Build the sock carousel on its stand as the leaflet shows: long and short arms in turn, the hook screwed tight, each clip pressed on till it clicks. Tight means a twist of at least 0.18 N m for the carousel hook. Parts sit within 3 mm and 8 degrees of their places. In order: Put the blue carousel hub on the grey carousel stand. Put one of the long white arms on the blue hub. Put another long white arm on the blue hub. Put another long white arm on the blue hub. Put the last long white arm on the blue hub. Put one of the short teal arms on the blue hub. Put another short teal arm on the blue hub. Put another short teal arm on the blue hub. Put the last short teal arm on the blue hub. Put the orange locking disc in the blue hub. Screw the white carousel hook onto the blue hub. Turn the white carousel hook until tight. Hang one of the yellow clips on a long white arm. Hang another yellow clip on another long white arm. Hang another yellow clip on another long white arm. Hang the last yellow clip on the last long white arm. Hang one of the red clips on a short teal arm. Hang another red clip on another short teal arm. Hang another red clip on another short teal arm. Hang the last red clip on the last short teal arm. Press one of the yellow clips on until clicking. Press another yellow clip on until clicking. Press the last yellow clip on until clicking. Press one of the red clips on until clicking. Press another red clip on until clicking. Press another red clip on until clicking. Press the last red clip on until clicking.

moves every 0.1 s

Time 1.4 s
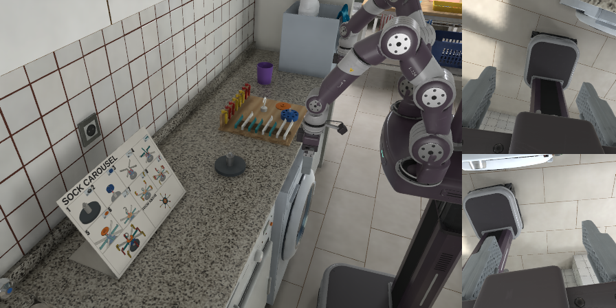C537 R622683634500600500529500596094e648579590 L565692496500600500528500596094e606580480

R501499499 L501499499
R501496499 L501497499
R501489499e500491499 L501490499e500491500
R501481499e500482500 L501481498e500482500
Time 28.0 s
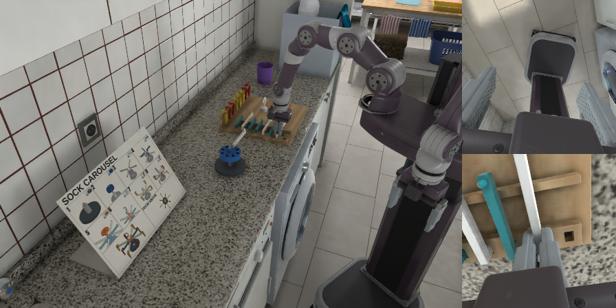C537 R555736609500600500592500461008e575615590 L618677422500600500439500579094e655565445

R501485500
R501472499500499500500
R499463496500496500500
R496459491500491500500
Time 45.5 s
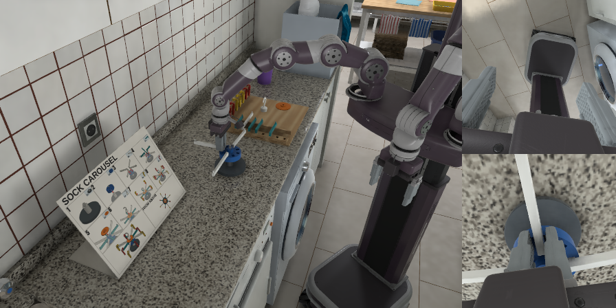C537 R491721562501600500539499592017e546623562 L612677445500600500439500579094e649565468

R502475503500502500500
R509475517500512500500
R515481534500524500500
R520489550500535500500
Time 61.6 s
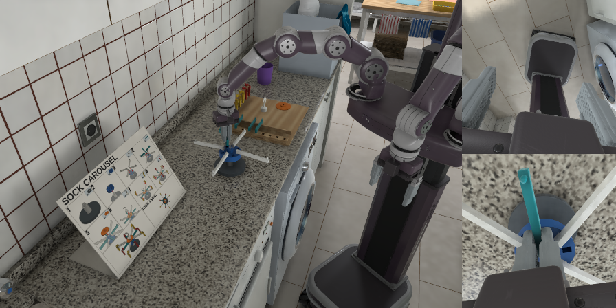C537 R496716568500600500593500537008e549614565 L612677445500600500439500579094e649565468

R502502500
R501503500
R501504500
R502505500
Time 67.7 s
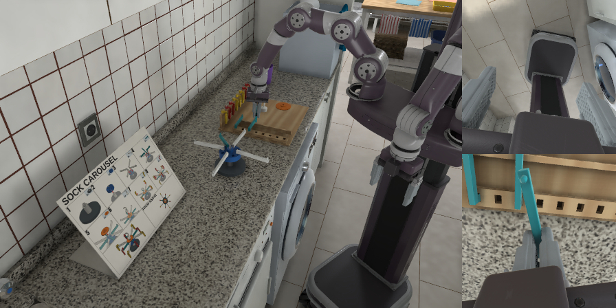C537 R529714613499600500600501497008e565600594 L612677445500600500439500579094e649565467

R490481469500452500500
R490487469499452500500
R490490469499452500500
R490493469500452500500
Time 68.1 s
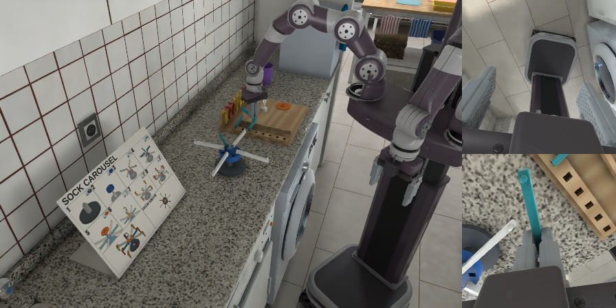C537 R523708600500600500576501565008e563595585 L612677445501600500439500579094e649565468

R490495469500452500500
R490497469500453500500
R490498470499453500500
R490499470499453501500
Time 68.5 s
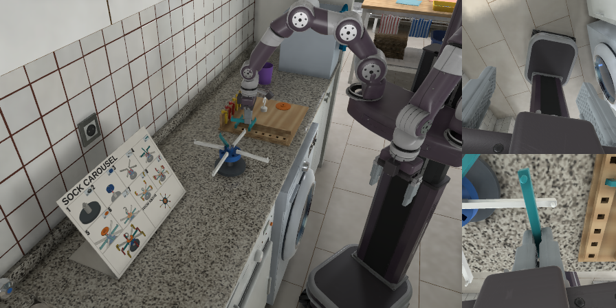C537 R518707586501600500513500599008e561595576 L612677445501600500439500579094e649565468

R491499470500453501500
R491499470500453501500
R491498470499453500500
R490498470499453501500
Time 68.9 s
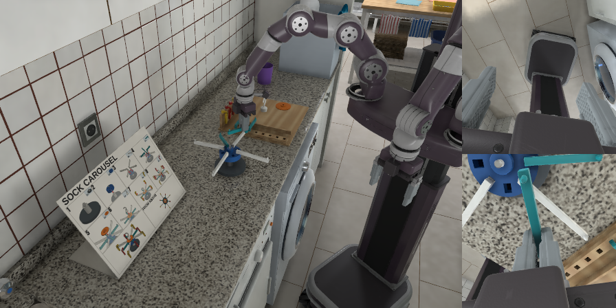C537 R513707573500600500443501582008e558597568 L612677445500600500439500579094e649565468

R490499470500452501500
R490499470500452501500
R490499469500453501500
R491500470499455501500
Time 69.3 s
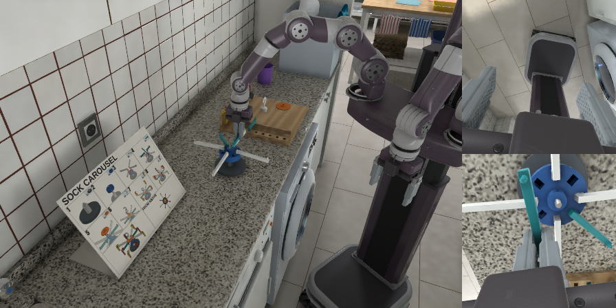C537 R508707559500600500403500523008e556599560 L612677445500600500439500579094e649565468

R491503473499457501500
R493509478499464501500
R495515483500473501500
R498516490500484501500
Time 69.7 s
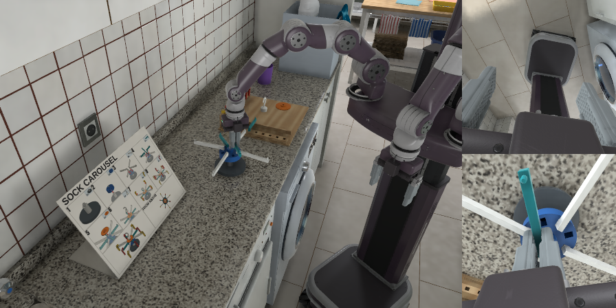C537 R504711549500600500405500469008e554605554 L612677445500600500439500579094e649565468

R500513496
R502507500
hold
hold
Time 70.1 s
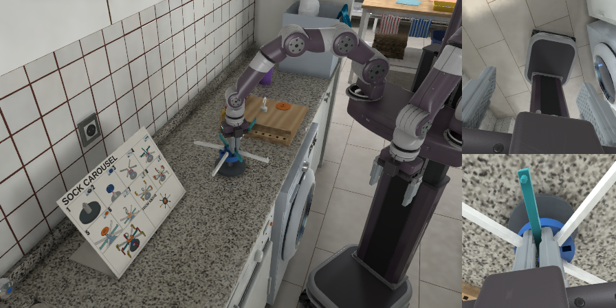C537 R504715548500600499407500464008e553608554 L612677445500600500439500579094e649565468

R501499500
hold
R501500499
R501502499501499500500
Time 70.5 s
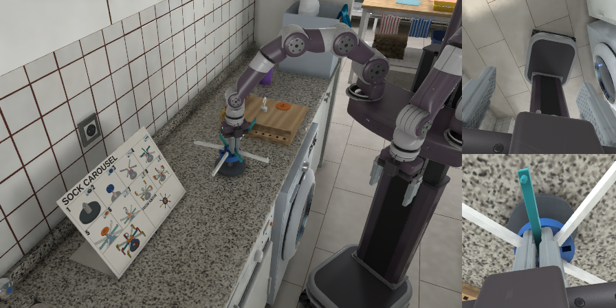C537 R504715548500600499407500464008e552608554 L612677445500600500439500579094e649565468

R501504499
R502504499
R502504499
R502504500
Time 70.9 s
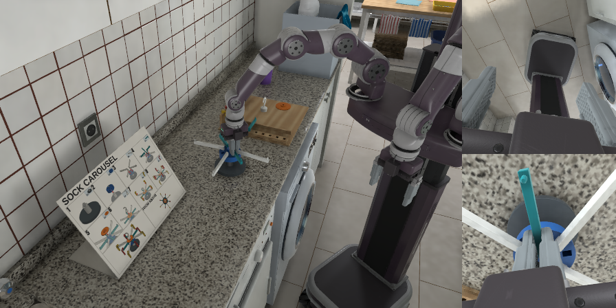C537 R504718547500600500407500463008e552610553 L612677445500600500439500579094e649565468

R501504500
R501505500
R502505500
R502504500
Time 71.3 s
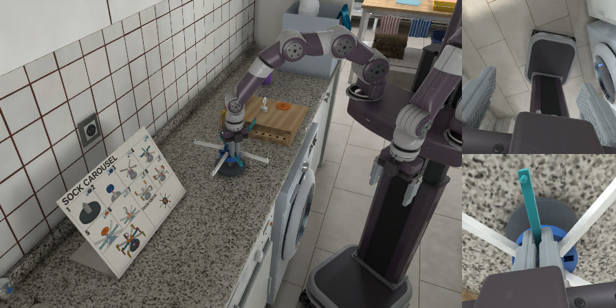C537 R504720547500600500407500463008e551612553 L612677445500600500439500579094e649565468

R501504500
R501504500
hold
hold
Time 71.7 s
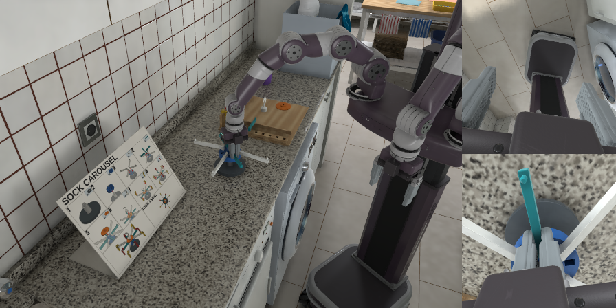C537 R504722547500600500407500463008e551614553 L612677445500600500439500579094e649565468

R502501500500500499510
R502500500500500499509
R501498500
R501487500
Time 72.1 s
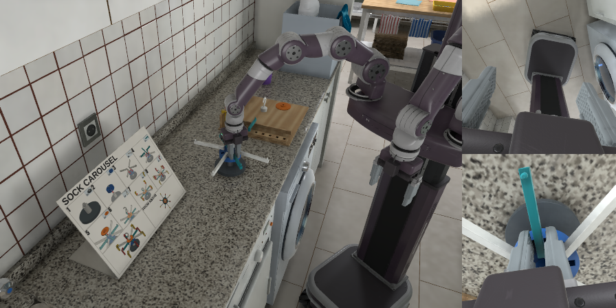C537 R504722547501600500407501463017e551614553 L612677445501600500439500579094e649565468

R502475501500502500500
R504474508500513500500
R506480517500526500500
R507488525500537500500
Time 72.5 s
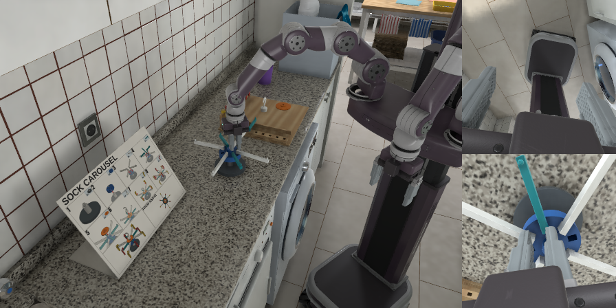C537 R505713551500600500401500483017e553606555 L612677445500600500439500579094e649565468

R508495530500544500500
R509499532501546499500
R510499531501547499500
R510498531500547500500
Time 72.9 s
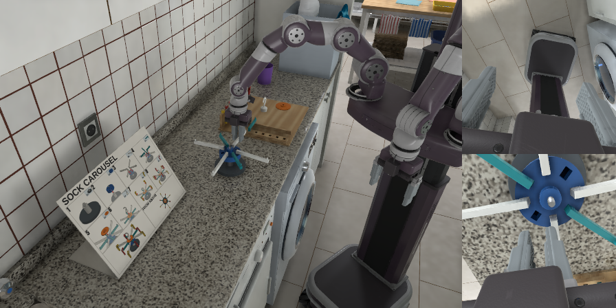C537 R508712565501600500414501550017e555603563 L612677445501600500439500579094e649565468

R509498531500547500500
R510499531501547500500
R509499531501547500500
R509499531501547499500
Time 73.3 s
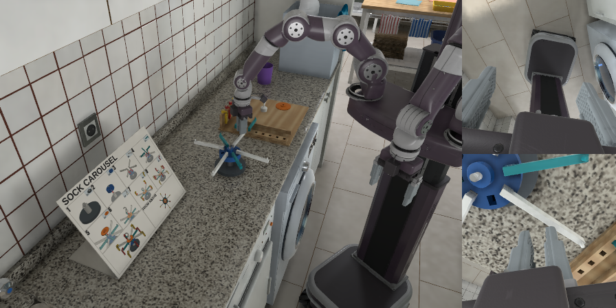C537 R512712579500600500469500595017e556601572 L612677445500600500439500579094e649565468

R509499531500547499500
R509499531500547500500
R510498531501547500500
R510498531501547500500
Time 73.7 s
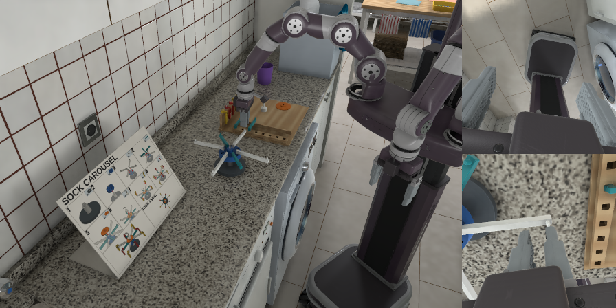C537 R516712593501600500540500591017e558601581 L612677445500600500439500579094e649565468

R509499531501547500500
R509501531501547500500
R509502531501546500500
R509505531500546500500
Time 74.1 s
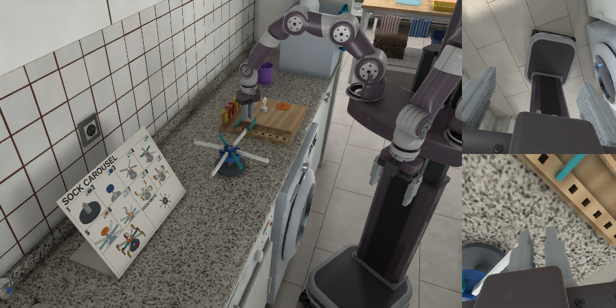C537 R519712607501600500591499542017e561602589 L612677445500600500439500579094e649565468

R509508531500547500500
R509515530501545500500
R508522527501541500500
R507528519501529500500
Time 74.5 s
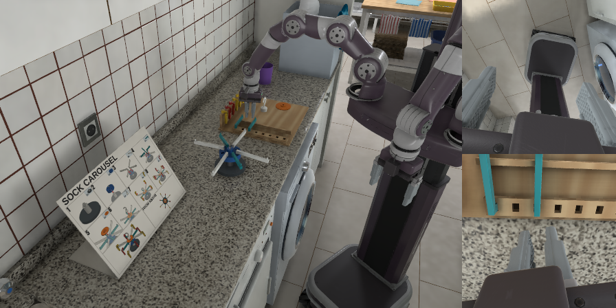C537 R523719620501600499597499475017e562609598 L612677445500600500439500579094e649565468

R505530510501516500500
R502523503
R501514500501501501500
hold
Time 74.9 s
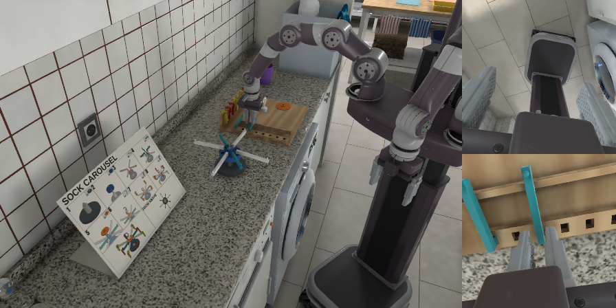C537 R523730623501600500592499461017e560618600 L612677445500600500439500579094e649565467

R502501499
hold
hold
R501503500
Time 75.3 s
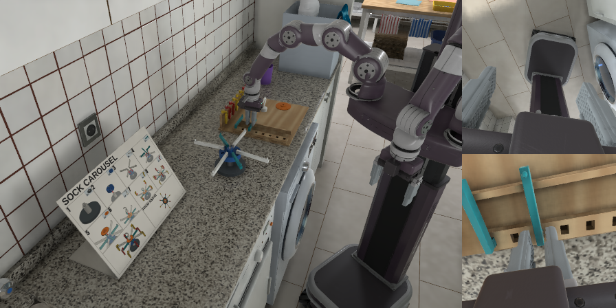C537 R524731623501600500592500461017e560619600 L612677445500600500439500579094e649565467

R500507501499500501500
R500511501
R501512500
R502507499
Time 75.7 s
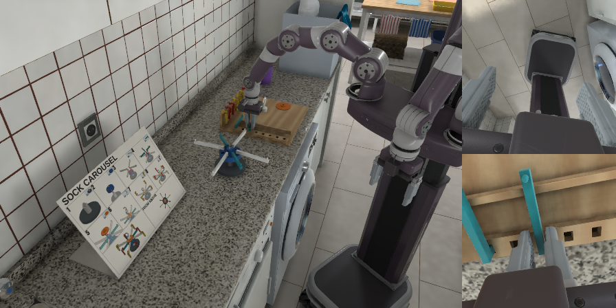C537 R523735623500600499592500461017e560623601 L612677445500600500439500579094e649565467

hold
hold
hold
R501499500500500500483
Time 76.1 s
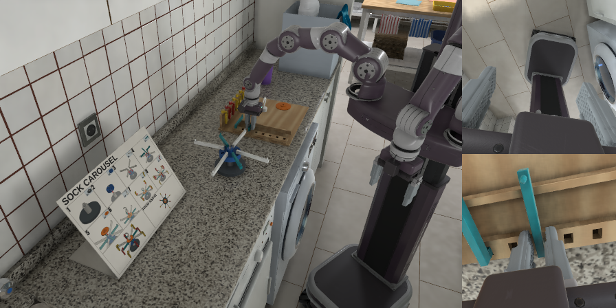C537 R524736623500600499592500461017e560623601 L612677445500600500439500579094e649565467

hold
hold
hold
R501496500
